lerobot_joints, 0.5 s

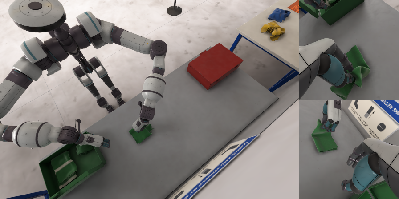R joints 111 62 -103 115 71 -41 21, 672 -197 989, 3 3 -100, 77 64 4, 48, tips 22 24 153, 30 92 154, 6 93 154. L joints 99 37 -91 88 96 -65 -41, 725 97 914, -1 25 -97, -3 97 25, 2, tips 17 -43 153, 30 -63 154, 5 -68 154. Torso joints 499. Base. Camera 1030 34 1988, -38 20 -90, 59 80 -7
{"right_j1.pos": 110.5, "right_j2.pos": 62.4, "right_j3.pos": -102.9, "right_j4.pos": 115.3, "right_j5.pos": 71.3, "right_j6.pos": -40.7, "right_j7.pos": 21.1, "right_grip.pos": 41, "right_thumb_x.pos": 21.6, "right_thumb_y.pos": 23.6, "right_thumb_z.pos": 153.1, "right_index_x.pos": 29.8, "right_index_y.pos": 92.4, "right_index_z.pos": 154.5, "right_middle_x.pos": 5.7, "right_middle_y.pos": 92.5, "right_middle_z.pos": 154.1, "left_j1.pos": 98.9, "left_j2.pos": 37.4, "left_j3.pos": -90.7, "left_j4.pos": 88.4, "left_j5.pos": 95.5, "left_j6.pos": -64.6, "left_j7.pos": -41.0, "left_grip.pos": 1, "left_thumb_x.pos": 17.1, "left_thumb_y.pos": -43.5, "left_thumb_z.pos": 153.2, "left_index_x.pos": 30.2, "left_index_y.pos": -63.1, "left_index_z.pos": 153.9, "left_middle_x.pos": 4.8, "left_middle_y.pos": -68.0, "left_middle_z.pos": 154.3, "t1.pos": 498.6, "forward.pos": 0.0, "left.pos": 0.0, "turn_left.pos": 0.0}

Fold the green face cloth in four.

{"right_j1.pos": 110.4, "right_j2.pos": 62.3, "right_j3.pos": -102.9, "right_j4.pos": 115.3, "right_j5.pos": 71.2, "right_j6.pos": -40.6, "right_j7.pos": 21.1, "right_grip.pos": 41, "right_thumb_x.pos": 21.6, "right_thumb_y.pos": 23.6, "right_thumb_z.pos": 153.3, "right_index_x.pos": 29.9, "right_index_y.pos": 93.1, "right_index_z.pos": 154.4, "right_middle_x.pos": 5.5, "right_middle_y.pos": 92.8, "right_middle_z.pos": 154.1, "left_j1.pos": 99.6, "left_j2.pos": 36.9, "left_j3.pos": -91.8, "left_j4.pos": 88.5, "left_j5.pos": 95.4, "left_j6.pos": -64.1, "left_j7.pos": -40.2, "left_grip.pos": 0, "left_thumb_x.pos": 25.2, "left_thumb_y.pos": -76.8, "left_thumb_z.pos": 139.8, "left_index_x.pos": 28.7, "left_index_y.pos": -44.9, "left_index_z.pos": 145.1, "left_middle_x.pos": 6.3, "left_middle_y.pos": -58.3, "left_middle_z.pos": 149.3, "t1.pos": 499.1, "forward.pos": 0.0, "left.pos": 0.1, "turn_left.pos": 0.0}
